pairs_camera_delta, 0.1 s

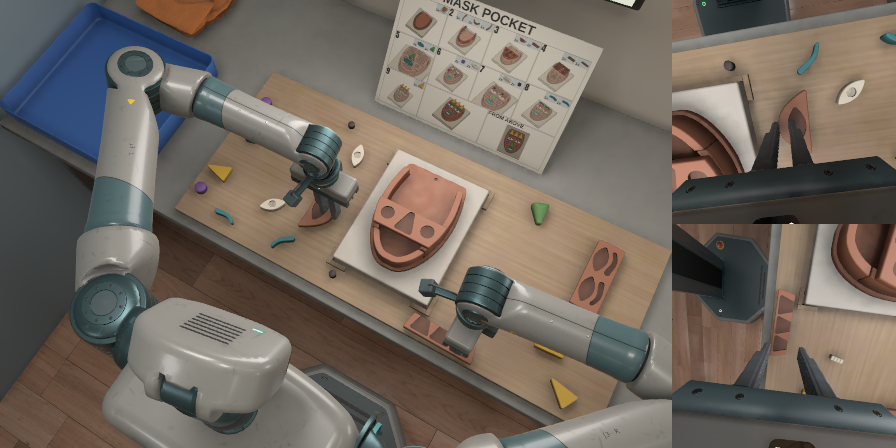R 239 207 1172, 7 40 92, 52 -80 30, 50. L -12 -31 1353, 8 39 92, -86 -44 26, 17. Base. Camera 1264, -8 -39 -92

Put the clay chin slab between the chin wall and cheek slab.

L: position x=+1 y=-5 z=-18 rotation rx=+0.1 ry=+0.8 rz=+1.9 grip=-7 | base forward=+0 left=+0 turn_left=+0.0
